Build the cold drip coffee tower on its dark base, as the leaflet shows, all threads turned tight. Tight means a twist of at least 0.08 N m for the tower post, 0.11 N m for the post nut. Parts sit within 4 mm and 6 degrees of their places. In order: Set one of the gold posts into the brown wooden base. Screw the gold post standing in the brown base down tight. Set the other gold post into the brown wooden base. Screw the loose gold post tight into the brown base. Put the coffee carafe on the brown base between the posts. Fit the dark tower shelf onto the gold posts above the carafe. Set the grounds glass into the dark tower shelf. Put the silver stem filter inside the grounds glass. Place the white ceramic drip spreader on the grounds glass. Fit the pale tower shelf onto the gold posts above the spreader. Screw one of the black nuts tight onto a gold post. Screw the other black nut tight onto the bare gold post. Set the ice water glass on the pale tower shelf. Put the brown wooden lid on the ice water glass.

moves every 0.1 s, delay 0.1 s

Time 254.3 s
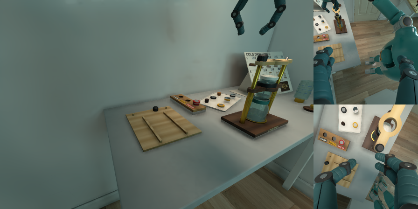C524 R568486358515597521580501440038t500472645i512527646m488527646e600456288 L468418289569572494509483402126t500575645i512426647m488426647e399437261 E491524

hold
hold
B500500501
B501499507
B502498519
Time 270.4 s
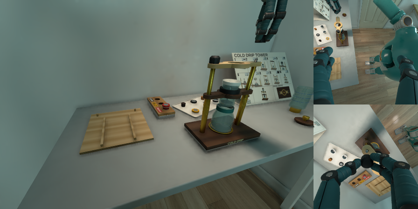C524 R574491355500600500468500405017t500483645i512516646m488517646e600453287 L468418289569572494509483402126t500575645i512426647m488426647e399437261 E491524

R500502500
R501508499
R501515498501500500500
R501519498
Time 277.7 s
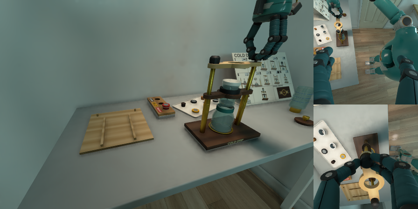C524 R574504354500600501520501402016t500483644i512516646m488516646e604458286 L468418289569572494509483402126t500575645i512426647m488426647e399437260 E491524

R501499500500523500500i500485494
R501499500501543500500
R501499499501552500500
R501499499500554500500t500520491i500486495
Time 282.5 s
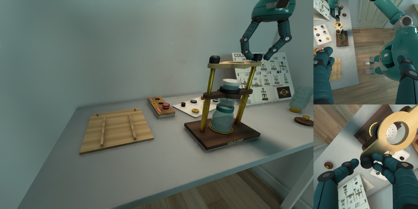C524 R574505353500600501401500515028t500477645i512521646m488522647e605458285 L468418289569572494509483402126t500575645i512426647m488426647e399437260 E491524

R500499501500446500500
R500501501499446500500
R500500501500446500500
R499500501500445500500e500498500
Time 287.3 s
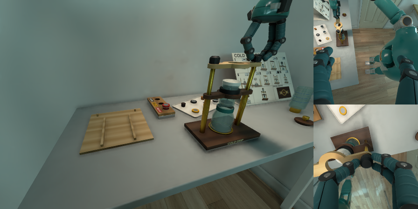C524 R574505353500600501594500533023t500480644i512519646m488520646e605458285 L468418289569572494509483402126t500575645i512426647m488426647e399437260 E491524

R501500499499446499500
R501499500500446500500
R501500500500446500500
R501500499500446500500
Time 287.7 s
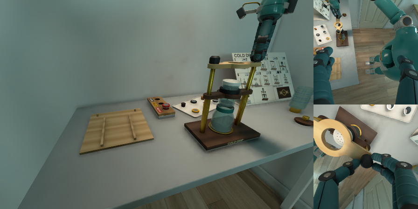C524 R574505353500600501541499591023t500480644i512519646m488520646e605458285 L468418289569572494509483402126t500575645i512426647m488426647e399437260 E491524

R501500499500446500500e501499500
R501500500500445500500
R500499500500446499500
R501500500499446499500
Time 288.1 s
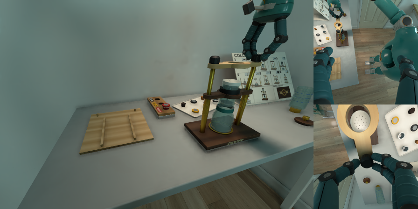C524 R574505353500600502462499592023t500480644i512520646m488520646e606458285 L468418289569572494509483402126t500575645i512426647m488426647e399437261 E491524

R501500501499445500500
R501500501500446500500e500498500
R500500501500446500500i500499500
R500499501500445500500
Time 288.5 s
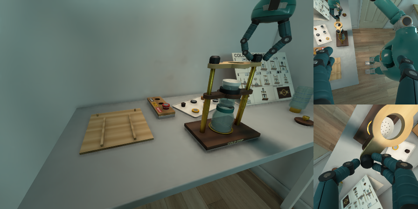C524 R574505354500600501406500535023t500480644i512520646m488520646e605458285 L468418289569572494509483402126t500575645i512426647m488426647e399437260 E491524

R500500501500446500500
R500500501500446500500
R500500501500446499500e499498500
R500500500500446499500
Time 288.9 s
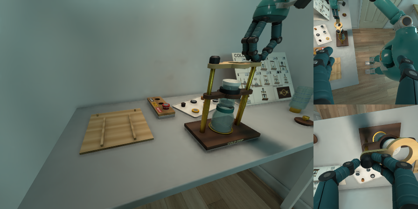C524 R574505354500600501410501456023t500480644i512519646m488520646e605459285 L468418289569572494509483402126t500575645i512426647m488426647e399437260 E491524

R499499500500446500500
R499501500499445500500
R499500501500445500500t500498501i500498501m500497501
R499500501500446500500i500497501e500498500
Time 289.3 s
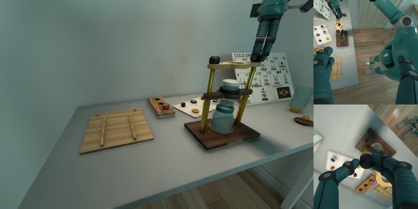C524 R574505354500600501471501404023t500480645i512519646m488519646e605460286 L468418289569572494509483402126t500575645i512426647m488426647e399437260 E491524

R499500500500449500500i500500501m500499501
R500499500500468500500t500511496i500492497m500493497
Rt500523490i500484493m500484493
R500500500t500525488i500481491m500481491
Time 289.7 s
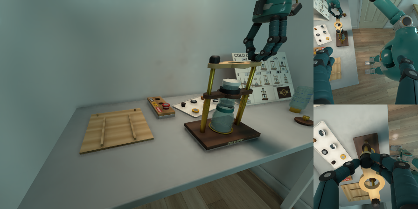C524 R574505354500600501519501402017t500482644i512516646m488516646e605459286 L468418289569572494509483402126t500575645i512426647m488426647e399437261 E491524

Rt500522490i500483493m500483493
R500499500500504500500t500523490i500482493m500482493
R501499500500522500500t500523489i500481492
R501499500500543500500m500481492
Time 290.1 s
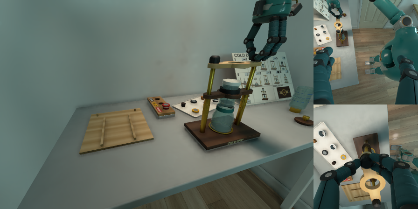C524 R574505354500600501505501400016t500483644i512515646m488516646e605459286 L468418289569572494509483402126t500575645i512426647m488426647e399437261 E491524

R501500499500553500500
R501500499500554500500e501497499
R501499499500554500500
R501499499500554500500t500522490i500482493
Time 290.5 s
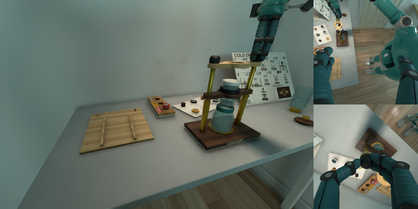C524 R574505354500600501440501420016t500483644i512515646m488516646e605459286 L468418289569572494509483402126t500575645i512426647m488426647e399437261 E491524

R500499499501554500500
R500499499501555500500
R500500499500555500500t500521490i500483493m500482493e500497499
R500500499500554500500
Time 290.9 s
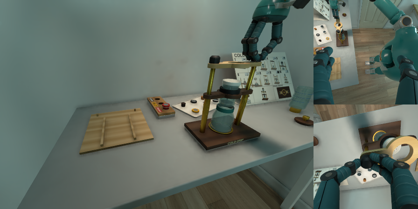C524 R574505354500600501400500500016t500483644i512515646m488516646e605458285 L468418289569572494509483402126t500575645i512426647m488426647e399437260 E491524

R500499499500554500500t500520491i500484493m500483493
R500500499500555500500
R500500499500555500500t500519491
R500499499500554500500e501497499
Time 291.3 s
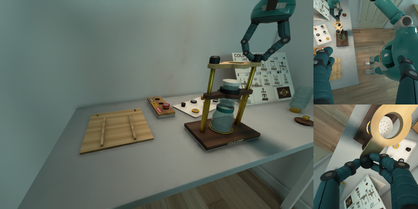C524 R574505353501600501431500573016t500483644i512516646m488516646e605459285 L468418289569572494509483402126t500575645i512426647m488426647e399437260 E491524

R500500500501554500500
R500500500501554500500
R500499499500554501500
R500500500500555501500e499497499
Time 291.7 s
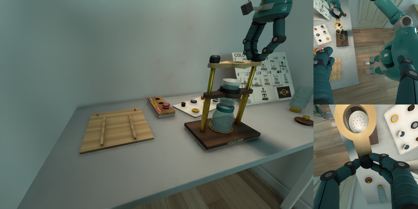C524 R574505353500600501505499600016t500483644i512515646m488516646e606458285 L468417289569572494509483402126t500575645i512426647m488426647e399436261 E491524

R500500500500555500500
R500499500500554500500
R500500500500554500500
R500500500500555500500
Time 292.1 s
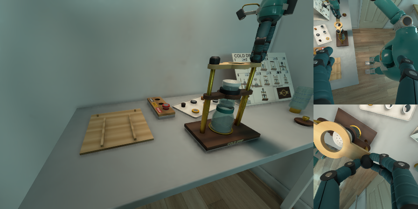C524 R574505353500600501577499564016t500483644i512515646m488516646e605458285 L468418289569572494509483402126t500575645i512426647m488426647e399437260 E491524

R500499500500555500500e500497500
R500499500500555500500
R500499500501554500500
R500499500501554500500t500515494i500488496m500487496
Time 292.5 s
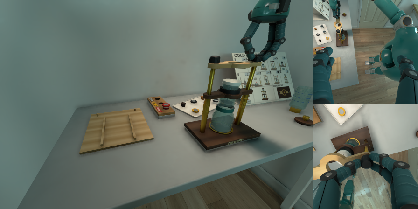C524 R574505354500600501599500488016t500483644i512515646m488516646e605457285 L468418289569572494509483402126t500575645i512426647m488426647e399437260 E491524

R501499500500554500500t500505499i500496499m500496499e499497500
R500499500500547500500t500499500i500501500m500501500
R500500500500510500500t500498500i500502500m500502500
R500500499500469500500t500498499i500503499m500503499
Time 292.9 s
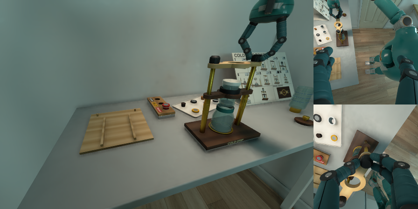C524 R574505354500600501576500435020t500481645i512517646m488518646e605457285 L468418289569572494509483402126t500575645i512426647m488426647e399437260 E491524

R499500499500449500500
R500500499500446500500i500501500m500501500e501499499
R500500499500446500500
R500499499500446500500
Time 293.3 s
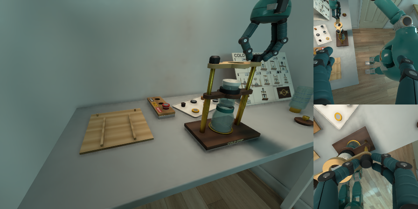C524 R574505353500600501599500512023t500479644i512519646m488520646e605457285 L468418289569572494509483402126t500575645i512426647m488426647e399437260 E491524

R500501499499445499500i500501500m500501500
R500500500500445500500
R501500500500446500500i500501500e501498499
R501500499500446500500t500499501i500501500m500501500
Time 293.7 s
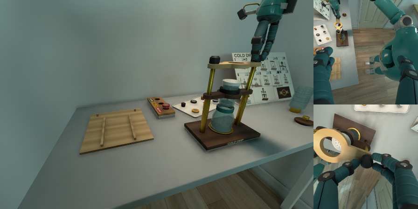C524 R574505353500600501559499581024t500479644i512520646m488520646e605458285 L468418289569572494509483402126t500575645i512426647m488426647e399437260 E491524

R501499499500446500500i500501500
R501501500499446499500t500499501i500501500
R501500500499445499500t500499501m500501501
R500500500500445500500i500501501e501499500
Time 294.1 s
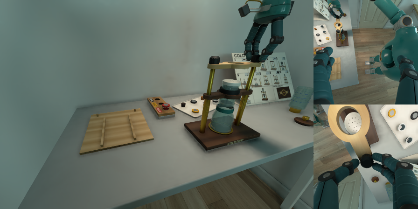C524 R574505353501600501481499598026t500478645i512521646m488521646e605459285 L468418289569572494509483402126t500575645i512426647m488426647e399437260 E491524

R501499500500446500500t500499500
R501499501500446500500
R501500501500446500500
R500501501499446500500
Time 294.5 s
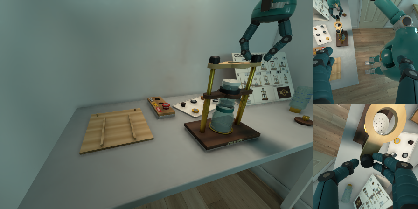C524 R575505353500600502415499553028t500477645i512522647m488522647e606459285 L468418289569572494509483402126t500575645i512426647m488426647e399437261 E491524

R500500501499445499500e498498501
R500500501500445500500
R500499501500446500500
R500500500500446500500
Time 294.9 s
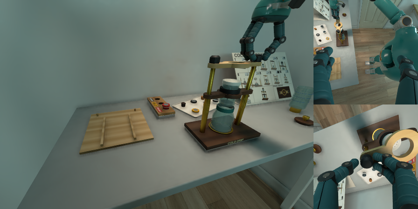C524 R575505354500600501403500475028t500477645i512522647m488522647e605459285 L468418289569572494509483402126t500575645i512426647m488426647e399437261 E491524

R499500501500446500500
R499500501500446500500e499498500
R499500500500446500500
R500500500500445499500t500504501i500495500m500495500
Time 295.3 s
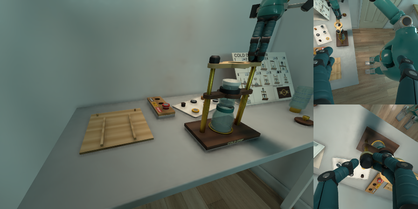C524 R574505354500600501452501412028t500477645i512522647m488522647e605459285 L468418289569572494509483402126t500575645i512426647m488426647e399437260 E491524

R500501500500445499500i500494500m500494500
R499500501500449500500t500505500
R499500500500469500500t500504499i500496499m500497499
R500500500500489500500t500509496i500493497m500493497
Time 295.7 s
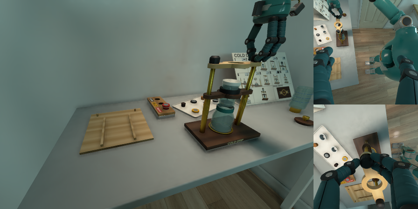C524 R574505354500600501518501402020t500481646i512517647m488517647e605460286 L468418289569572494509483402126t500575645i512426647m488426647e399437260 E491524

Rt500513494i500489496m500490496
Rt500512495i500491496m500492497
R500499500500504500500t500513495i500489496m500490497
R500499500500521500500t500514495i500488496m500489496e500496499
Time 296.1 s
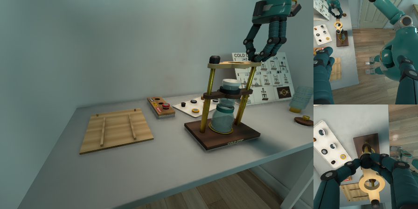C524 R574505354500600501517501402017t500482645i512516646m488516646e605460286 L468418289569572494509483402126t500575645i512426647m488426647e399437260 E491524

R501499500500540500500t500515494m500488496
R501499499500549500500
R501499499500551500500t500514494m500489496
R501499500500551500500t500514495i500489496
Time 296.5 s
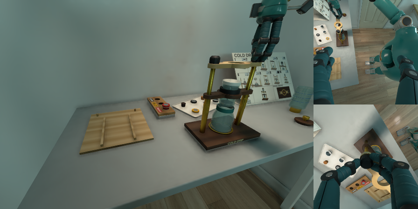C524 R574505354500600501452501412017t500482645i512516646m488516646e605459286 L468418289569572494509483402126t500575645i512426647m488426647e399437260 E491524

R501499500501551500500t500513495i500490496e501497499
R501499499501551500500m500490496
R501499499500550500500m500490497
R501499499500550500500t500512496
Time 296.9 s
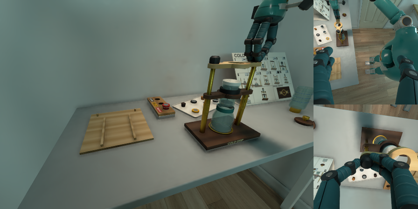C524 R574505354500600501405501469017t500482645i512516646m488516646e605459285 L468418289569572494509483402126t500575645i512426647m488426647e399437260 E491524

R500499499500551500500
R500499499500551500500t500511496i500490497e501497498
R500500499501551500500i500491497m500491497
R500500499501551500500t500510496i500492497
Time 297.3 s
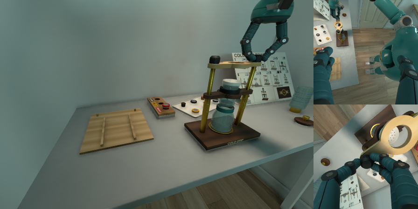C524 R574505353500600501406500535017t500482645i512516647m488517647e605459285 L468418289569572494509483402126t500575645i512426647m488426647e399437260 E491524

R500499499500551501500t500509496m500492497
R500499499500551501500t500508497i500492497e500497500
R500500499500550500500m500493497
R500499499500550500500t500509497m500492497
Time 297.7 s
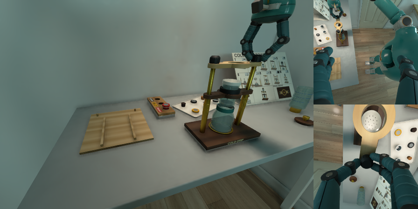C524 R574505353500600501465499594017t500482645i512516647m488517647e606458285 L468418289569572494509483402126t500575645i512426647m488426647e399437260 E491524

R500500500500551500500
R500500500500551500500t500510496i500491497m500491497
R500499500500551500500e499497500
R500499500500551500500
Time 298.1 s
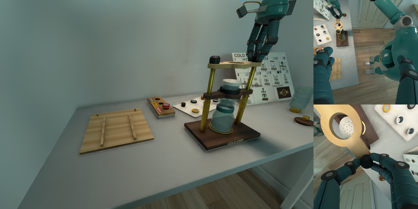C524 R574505353500600501539499592017t500482645i512516646m488517646e605458285 L468418289569572494509483402126t500575645i512426647m488426647e399437260 E491524

R500499500501551500500
R500499500501551500500
R500499500500548500500
R500499499500530500500
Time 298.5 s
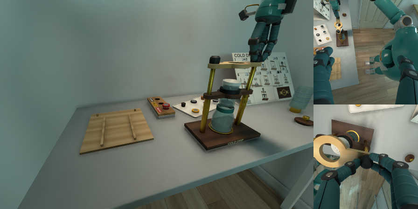C524 R574505353500600501588499548016t500482645i512515646m488516646e605458285 L468418289569572494509483402126t500575645i512426647m488426647e399437260 E491524

R500499499500511500500i500494497e501496499
Rt500507497i500496498m500493497
hold
R501499499500501500500t500510496i500494497m500490496
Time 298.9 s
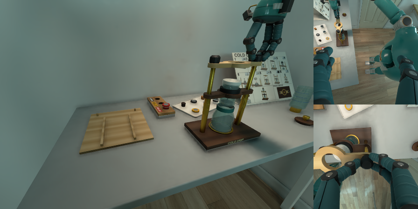C524 R573505354500600501595499532016t500483645i512514646m488517646e605457285 L468417289569572494509483402126t500575645i512426647m488426647e399436261 E491524

R501499499500504500500t500518492i500488495m500484494
R500499499500509500500t500525488i500483492m500479491
R500499499500513500500i500482492m500478491
R501498499500514500500
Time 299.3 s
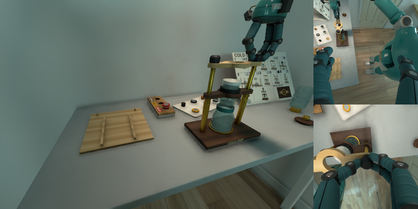C524 R573505354500600501598500520014t500484645i512514646m488516646e605457285 L468417289569572494509483402126t500575645i512426647m488426647e399436261 E491524

R501498499500513500500i500483492m500479491
R500498498500512500500t500523489i500484493m500480492
hold
R500498499501503500500t500522490i500485494m500480492
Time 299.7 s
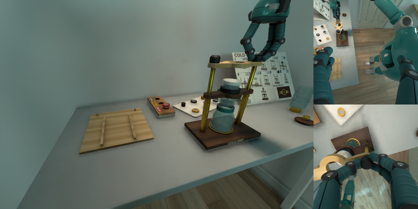C524 R574505354500600501600500506014t500484645i512513646m488516646e605457285 L468417289569572494509483402126t500575645i512426647m488426647e399436260 E491524

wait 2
Rt500516493i500489495m500485494
Rt500505498i500496499m500495499
Rt500499500i500501500m500501500
Rt500498500i500502500m500502500
Rt500497500i500503500m500502500
Rt500496500i500504500m500503500
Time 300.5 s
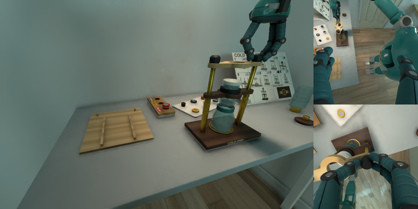C524 R574505354500600502600500505020t500481645i512516647m488519647e605457285 L468417289569572494509483402126t500575645i512426647m488426647e399436261 E491524

R500500499t500493500i500510499m500507499
Rt500494500i500511499
Ri500508500m500504500
Rt500498500i500502500
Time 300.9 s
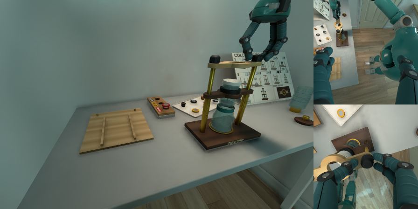C524 R574505353500600502600500504034t500474645i512526646m488525646e605457285 L468418289569572494509483402126t500575645i512426647m488426647e399437261 E491524

hold
Ri500499500
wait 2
R500489500
R500479500
R498472501
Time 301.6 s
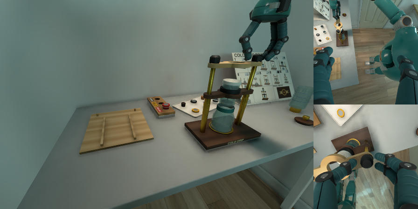C524 R574503353500600501600500504036t500473645i512526646m488526647e605456285 L468418289569572494509483402126t500575645i512426647m488426647e399437261 E491524

R495472503501499500500t500495500i500504500m500504500
R485476511506496501500t500487500i500513500m500513500
R476483519510494501500t500479500i500521500m500521500
R471489523512494501500
